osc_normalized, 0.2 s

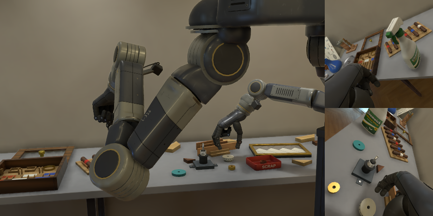R 489 -252 61, -1 0 -100, 64 77 0, 51, tips 15 14 125, 24 79 125, 7 80 126, -10 40 66, -21 39 60. L 428 259 225, 0 0 -100, -100 0 0, 31, tips 15 -15 124, 15 -78 125, 7 -44 74, -10 -40 66, -21 -39 60. Base. Camera -469 762 487, 79 -58 -20, -60 -80 -3

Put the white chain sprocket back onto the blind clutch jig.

[0.005, -0.001, -0.048, 0.000, 0.000, 0.000, -0.06, 0.000, 0.000, 0.000, 0.000, 0.000, 0.000, 0.000, 0.000, 0.000, 0.000, 0.000, 0.000, 0.000, 0.000, 0.000, 0.000, 0.000, 0.000, 0.000, 0.000, 0.000, 0.36, 0.000, 0.000, 0.000, 0.000, 0.000, 0.000, 0.000, 0.000, 0.000, 0.000, 0.000, 0.000, 0.000, 0.000, 0.000, 0.000, 0.000, 0.000]
